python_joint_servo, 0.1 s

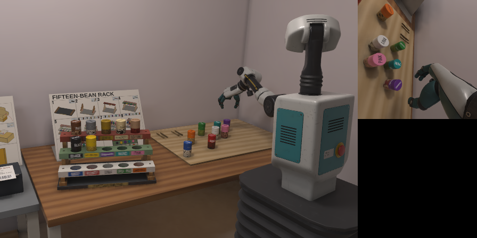R joints 78 18 40 28 -75 -73, 746 -392 159, 36 -31 -88, 65 76 -1, 56, tips 15 11 124, 24 82 126, 6 82 125, -10 40 66, -22 39 59. Torso joints 290. Base. Camera -567 932 612, 77 -57 -28, -59 -81 4
arm.servo_j([1.365, 0.310, 0.693, 0.496, -1.309, -1.265])
arm.gripper.move(0.056)
arm.move_thumb(0.015, 0.011, 0.124)
arm.move_index(0.024, 0.082, 0.126)
arm.move_middle(0.006, 0.082, 0.125)
arm.move_ring(-0.010, 0.040, 0.066)
arm.move_little(-0.022, 0.039, 0.059)
torso.move(0.290)
base.move(0.000, 0.000, 0.000)

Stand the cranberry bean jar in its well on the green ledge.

arm.servo_j([1.303, 0.306, 0.685, 0.515, -1.240, -1.288])
arm.move_little(-0.021, 0.039, 0.059)
